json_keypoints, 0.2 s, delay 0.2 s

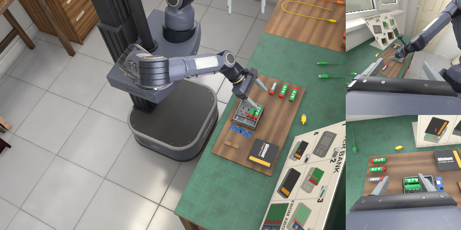R 555 -107 83, 67 2 -74, 2 -100 0, 80. L 406 101 301, 33 -85 -42, -92 -38 4, 110. Base. Camera 749 -836 1270, -34 38 -86, 87 46 -15
{"right": {"points": [474.3, -108.7, 171.9, 554.0, -56.9, 83.2, 555.9, -156.8, 82.9]}, "left": {"points": [366.5, 202.0, 351.5, 346.3, 75.8, 303.8, 466.4, 125.2, 299.2]}, "base": [0.0, 0.0, 0.000]}

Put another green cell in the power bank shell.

{"right": {"points": [514.7, -19.9, 165.0, 600.8, 31.5, 82.3, 601.8, -68.4, 81.6]}, "left": {"points": [367.0, 202.3, 351.3, 346.7, 76.1, 303.6, 466.9, 125.5, 299.1]}, "base": [-0.1, 0.0, -0.001]}
